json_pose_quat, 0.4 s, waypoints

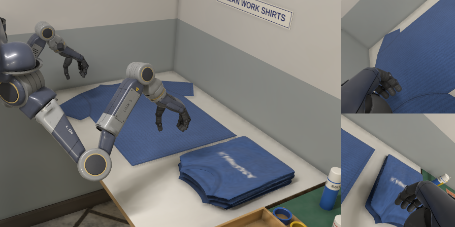R 525 -308 1005, 0 0 -100, 98 -21 0, 52, tips 15 13 125, 21 80 125, 4 80 125, -12 81 122, -27 83 109. L 424 297 967, 0 0 -100, -100 0 0, 51, tips 15 -14 124, 21 -80 125, 4 -80 125, -12 -81 122, -28 -83 109. Base. Camera -146 -1288 1692, 50 73 -47, 84 -53 7
{"right": {"position": [0.525, -0.308, 1.005], "rotation": [0.002, 0.778, 0.629, 0.000], "gripper": 0.052, "thumb": [0.015, 0.013, 0.125], "index": [0.021, 0.080, 0.125], "middle": [0.004, 0.080, 0.125], "ring": [-0.012, 0.081, 0.122], "little": [-0.027, 0.083, 0.109]}, "left": {"position": [0.424, 0.297, 0.967], "rotation": [0.000, -0.707, 0.707, -0.001], "gripper": 0.051, "thumb": [0.015, -0.014, 0.124], "index": [0.021, -0.080, 0.125], "middle": [0.004, -0.080, 0.125], "ring": [-0.012, -0.081, 0.122], "little": [-0.028, -0.083, 0.109]}, "base": [0.000, 0.000, 0.000]}

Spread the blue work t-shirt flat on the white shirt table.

{"right": {"position": [0.485, -0.201, 0.900], "rotation": [0.000, 0.719, 0.695, 0.000], "thumb": [0.015, 0.014, 0.124], "little": [-0.027, 0.084, 0.109]}, "left": {"position": [0.371, 0.316, 0.892], "rotation": [0.000, -0.707, 0.707, 0.001], "gripper": 0.052, "middle": [0.004, -0.079, 0.125]}}
